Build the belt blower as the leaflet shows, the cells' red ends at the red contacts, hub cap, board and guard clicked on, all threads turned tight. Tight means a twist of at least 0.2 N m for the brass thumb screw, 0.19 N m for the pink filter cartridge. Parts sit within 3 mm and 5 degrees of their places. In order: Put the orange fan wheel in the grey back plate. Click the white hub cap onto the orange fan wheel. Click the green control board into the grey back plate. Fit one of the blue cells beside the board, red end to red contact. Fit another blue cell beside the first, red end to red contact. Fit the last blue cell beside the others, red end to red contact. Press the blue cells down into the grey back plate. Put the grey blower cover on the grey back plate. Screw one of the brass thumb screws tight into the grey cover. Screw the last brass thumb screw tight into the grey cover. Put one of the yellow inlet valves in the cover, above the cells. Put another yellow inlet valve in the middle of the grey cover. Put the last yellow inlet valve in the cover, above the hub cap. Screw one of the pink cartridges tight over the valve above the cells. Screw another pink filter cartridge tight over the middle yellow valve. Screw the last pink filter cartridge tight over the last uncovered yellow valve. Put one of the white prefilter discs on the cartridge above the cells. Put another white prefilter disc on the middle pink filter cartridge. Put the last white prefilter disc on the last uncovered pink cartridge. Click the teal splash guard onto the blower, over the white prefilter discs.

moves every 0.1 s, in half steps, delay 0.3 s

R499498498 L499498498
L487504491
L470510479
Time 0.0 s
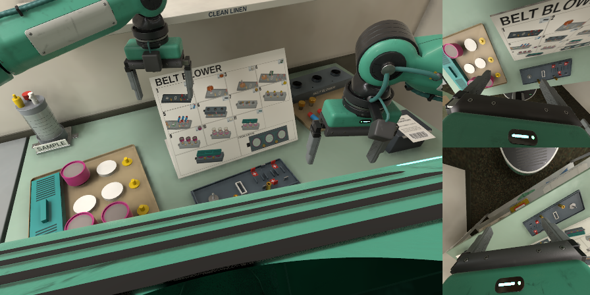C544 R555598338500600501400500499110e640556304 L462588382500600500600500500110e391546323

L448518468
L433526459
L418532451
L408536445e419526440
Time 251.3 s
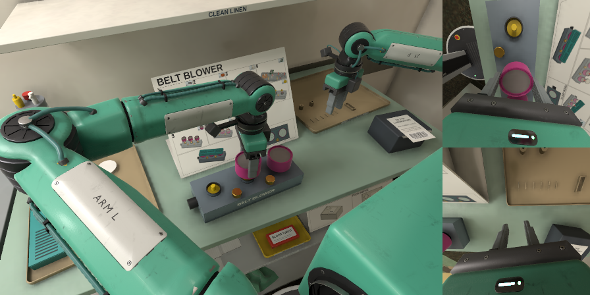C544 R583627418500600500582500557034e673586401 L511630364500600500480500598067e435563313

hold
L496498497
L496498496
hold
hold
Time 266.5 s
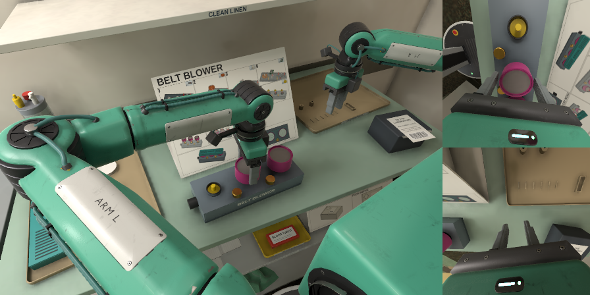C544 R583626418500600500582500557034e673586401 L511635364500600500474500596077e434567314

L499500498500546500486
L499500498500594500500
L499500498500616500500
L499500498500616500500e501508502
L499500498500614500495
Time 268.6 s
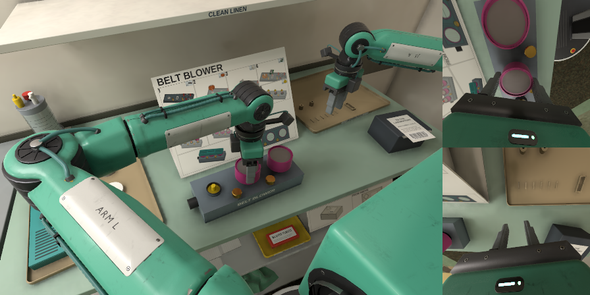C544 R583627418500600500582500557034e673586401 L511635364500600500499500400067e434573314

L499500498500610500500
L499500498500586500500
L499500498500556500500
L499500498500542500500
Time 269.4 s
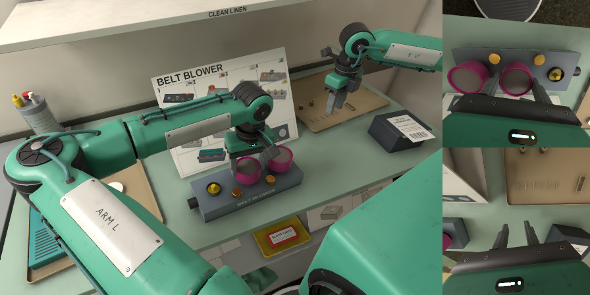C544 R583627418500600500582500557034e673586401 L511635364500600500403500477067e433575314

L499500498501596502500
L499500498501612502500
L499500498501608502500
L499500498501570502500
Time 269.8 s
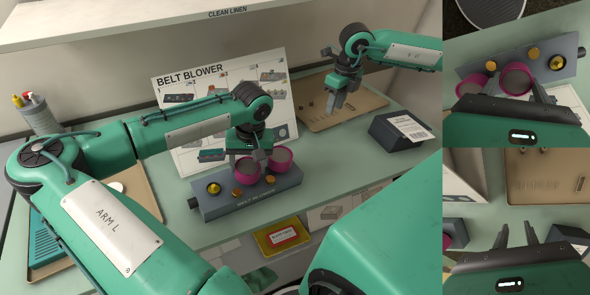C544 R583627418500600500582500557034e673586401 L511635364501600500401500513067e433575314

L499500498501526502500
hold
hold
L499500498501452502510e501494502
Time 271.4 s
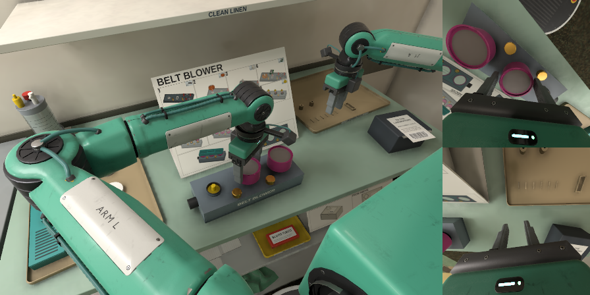C544 R583627418500600500582500557034e673586401 L511635364500600500441500419077e434574314

L499498498502380499500e503492501
L498500496500380500500
L499498498500386500500
L501500497500426500500
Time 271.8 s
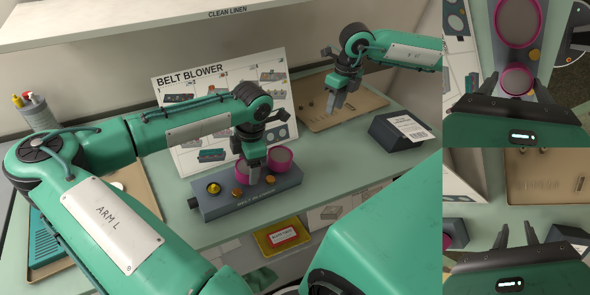C544 R584626418500600500582500557034e673587401 L511635364500600500526500403077e434573314

L501498497500472500500
hold
L498498496
L498498496500500500485
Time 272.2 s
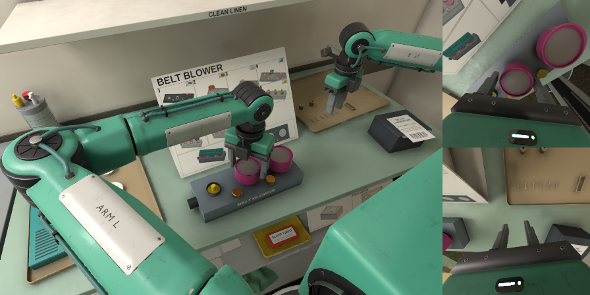C544 R583627418500600500582500557034e673587401 L511635364500600500588500453077e434572314

hold
hold
hold
hold
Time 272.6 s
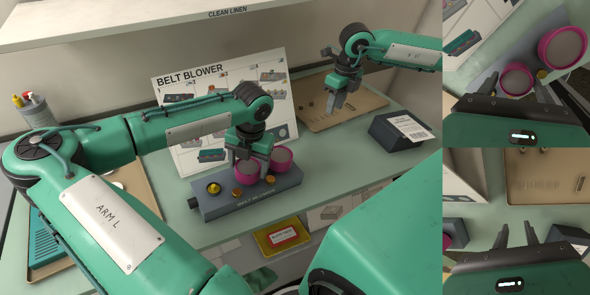C544 R583627418500600500582500557034e673587401 L511635364500600500591500458076e434572314

L499500498500500500494
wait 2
L499500498500532500500
L499502498500562500500
L499502498500576500500e501504502
L499502498500578500500
L499504498500578500500
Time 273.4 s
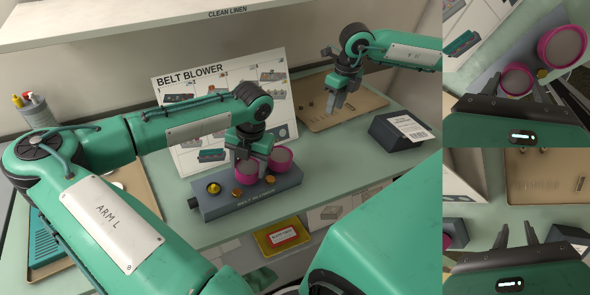C544 R584627418500600500582500557034e673587401 L511635364500600500587500450067e434572314

L499504498500576500500
L499504498500562500500e500500500
L501504497500550500500
L501504497500542500500
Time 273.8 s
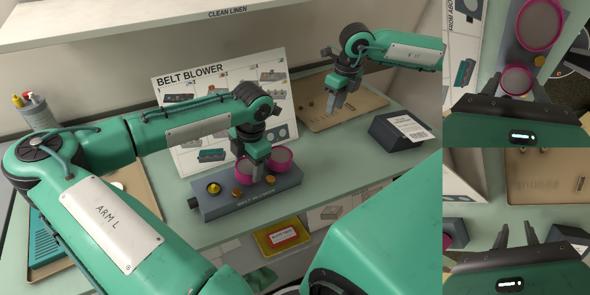C544 R583627418500600500582500557034e673586401 L511635364500600500554500416067e434573314

L501504497500540500500
L501504497500538500500
L501504497500538500500
L501504497500540500500
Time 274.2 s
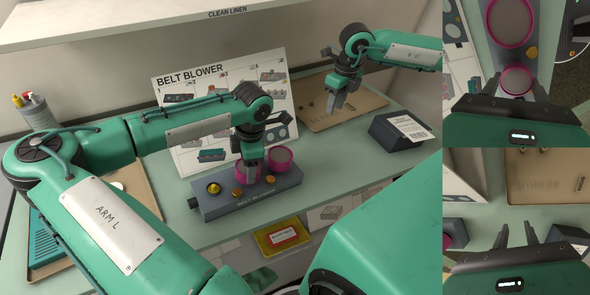C544 R584627418500600500582500557034e673586401 L511635364500600500514500401067e434573314

L501504497500540500500
L501504497500540500500
L501504497500538500500
L499498498500492500500
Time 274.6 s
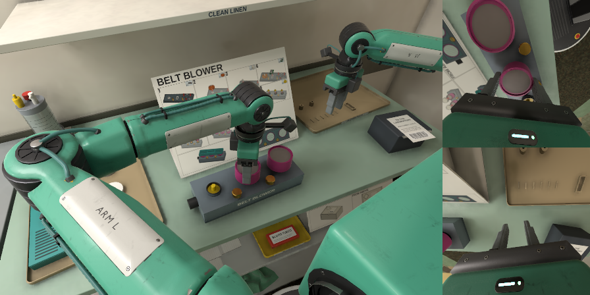C544 R583627418500600500582500557034e673586401 L511635364500600500487500401067e434574314

hold
hold
hold
hold
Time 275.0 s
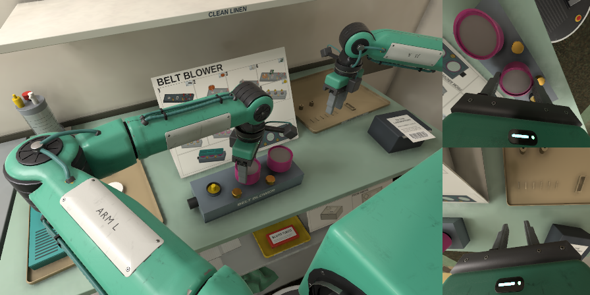C544 R583627418500600500582500557034e673586401 L511635364500600500467501406067e433575314

L501502497
L501506497500500500500
L499506498500508500500
L499506498500518500500
L499506498500526500500
L499506498500526500500
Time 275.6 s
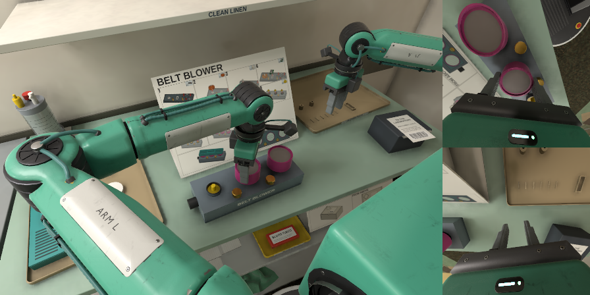C544 R583626418500600500582500557034e673586401 L511636364500600500472501404067e434575314

L499506498500518500500
hold
hold
L499502498500502500510
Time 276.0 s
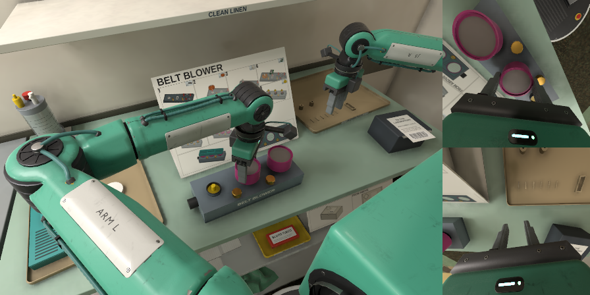C544 R584627417500600500582500557034e673586401 L511636364500600500461501408067e433575314

L501500497
L501498497
L500496496
hold
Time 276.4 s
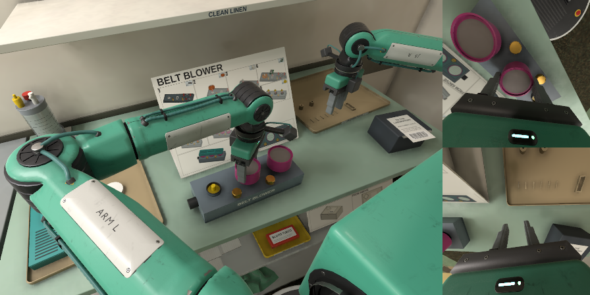C544 R584627418500600500582500557034e673586401 L511636364500600500457501410071e433575314

hold
hold
hold
L499480498500500500509
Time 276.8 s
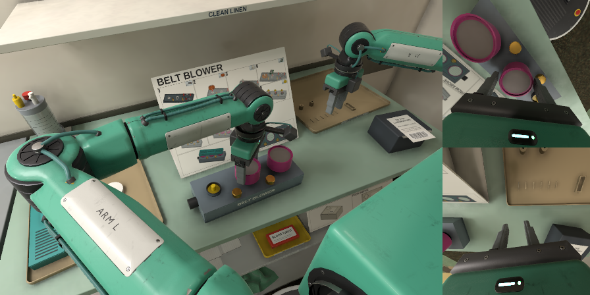C544 R583626418500600500582500557034e673586401 L511635364500600500456500410077e433575314

L496458497500498500500e501474497
L484440499500492500500e493460486
L462434501500482500500e484462472
L428442504500466500500
L396458507500452500500
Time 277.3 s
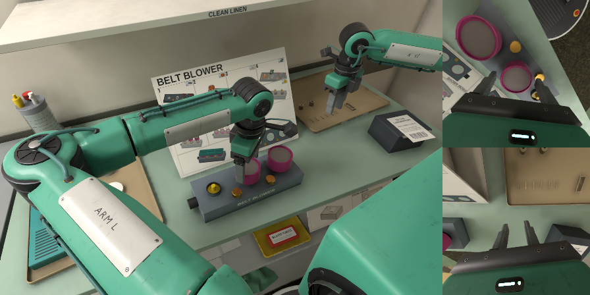C544 R583627418500600500582500557034e673586401 L511632364500600500456500410086e433573313

L377476509500442500500
L373490509500436500500
L371500510500430500500
L371506510501424502500e473502440
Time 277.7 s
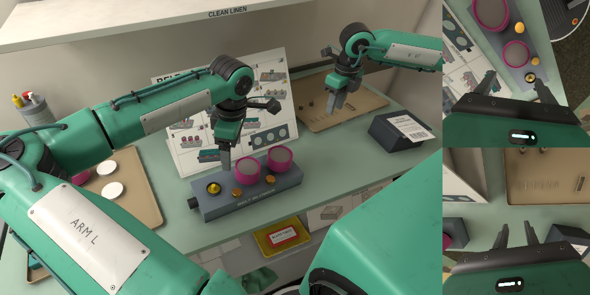C544 R584627418500600500582500557034e673586401 L501621365500600500473500404086e428567304

L373510509501420502500
L373512509501418502500
L373516509500418500500
L376518510500418500500e489508470
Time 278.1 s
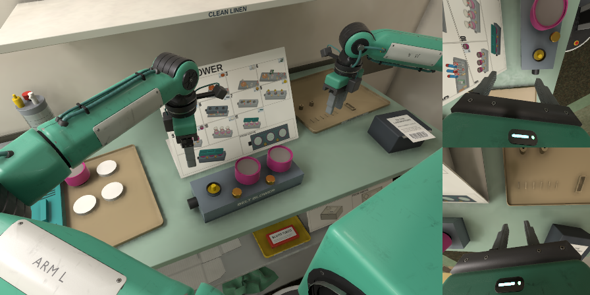C544 R583627418500600500582500557034e673586401 L470620367500600500527500404086e420568289

L374520511501416502500
L376518510501418502500
L377522509500422500500
L376524510500424500500
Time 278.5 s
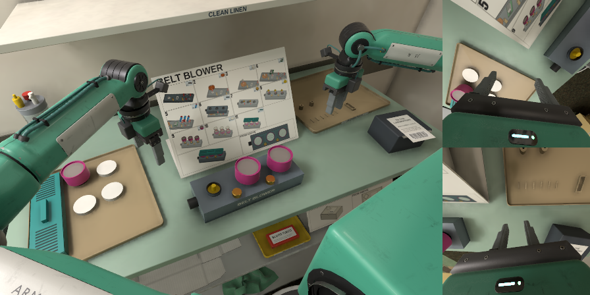C544 R583626418500600500582500557034e673587401 L447623369500600500572499431086e417570281

L378524511501430502500e503508516
L381524512501436502500
L389522510501446502500
L397524508501456502500
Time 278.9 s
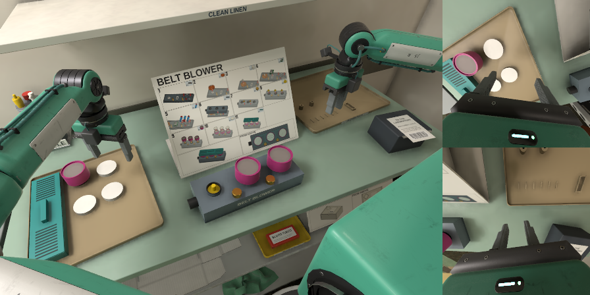C544 R583626417500600500582500557034e673587401 L420628371501600499599499483086e416573279

L415520508501468502500
L435514508501478502500
L467506505501490502500
L492500502
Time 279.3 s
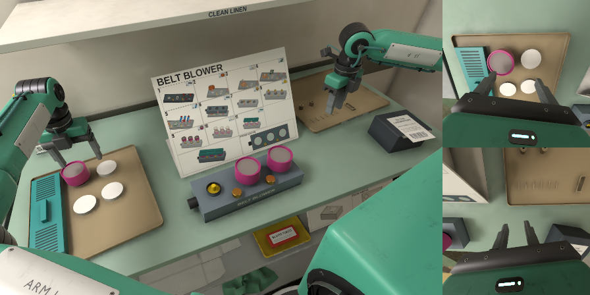C544 R583627417500600500582500557034e673587401 L395633373501600499596500528086e417575284

L502496499503500501500
hold
L502498499
hold
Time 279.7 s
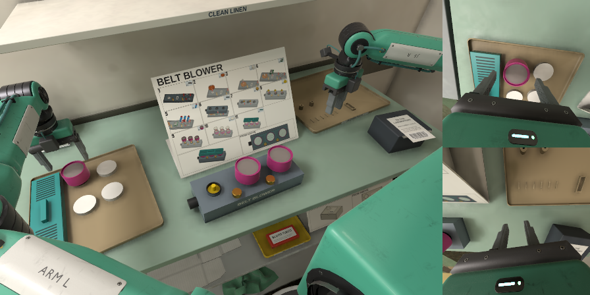C544 R583627418500600500582500557034e673587401 L384636374500600499591500541086e419577288

hold
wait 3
L502498499
hold
L504498498
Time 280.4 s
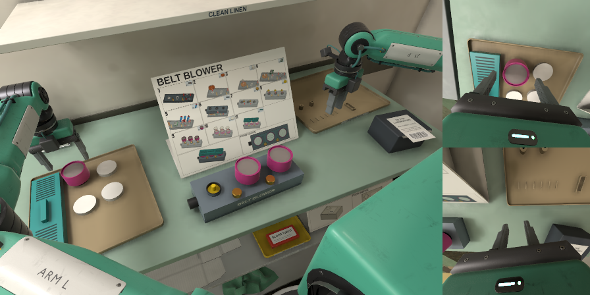C544 R583626417500600500582500557034e673587401 L384636374500600500591500541086e419577287

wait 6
L502512495
L501526493498500501500
L501536493e504512503
L503538496e504510507
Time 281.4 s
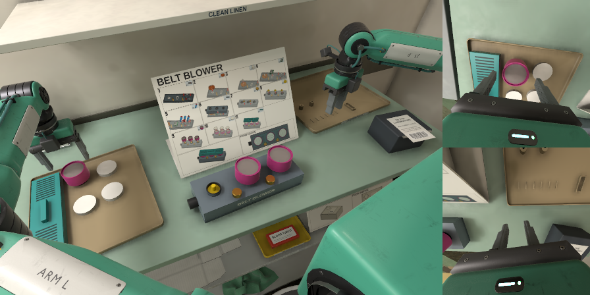C544 R583626417500600500582500557034e673587401 L384636374500600500591500541086e419577287

L503534496
L501526497
hold
L502502499
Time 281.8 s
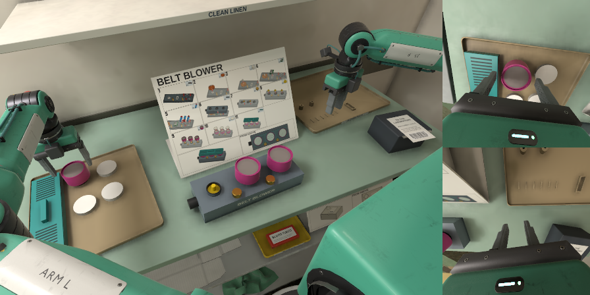C544 R583626418500600500582500557034e673586401 L384643373500600500591500541086e418579287

hold
hold
L501498497500500500477
hold
hold
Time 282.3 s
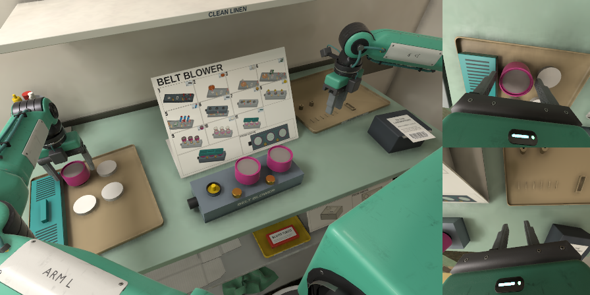C544 R583627417500600500582500557034e673586401 L384647373500600499591500541086e419581287

hold
L504494498
L512478496500498500495
L525462492500494500500
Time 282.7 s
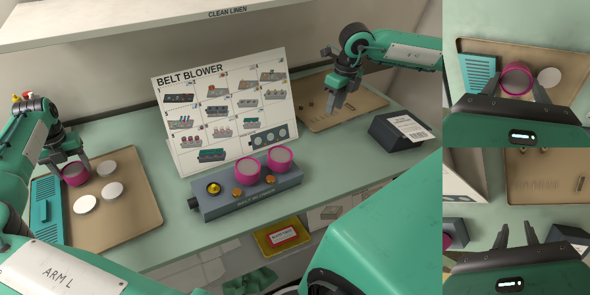C544 R583626417500600500582500557034e673586401 L384647373500600499591500541067e419581287

L554454487500486500500
L582456482500476500500
L602460476500466500500
L616460474502456499500e490478462
